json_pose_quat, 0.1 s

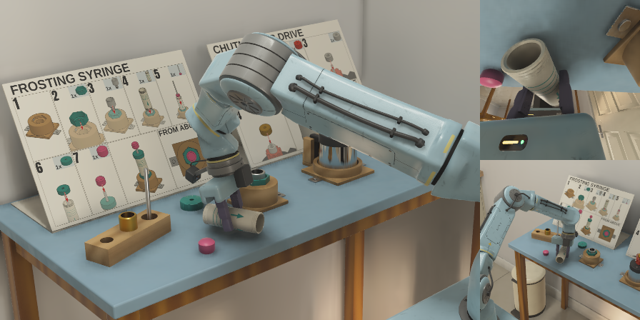R 632 45 27, -22 -9 -97, 42 -91 -1, 39. Base. Camera -460 888 644, 74 -58 -34, -62 -78 -3
{"arm": {"position": [0.632, 0.045, 0.027], "rotation": [0.022, 0.970, 0.212, -0.119], "gripper": 0.039}, "base": [0.000, 0.000, 0.000]}

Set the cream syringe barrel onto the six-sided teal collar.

{"arm": {"position": [0.633, 0.044, 0.047], "rotation": [0.032, 0.948, 0.293, -0.117], "gripper": 0.029}}
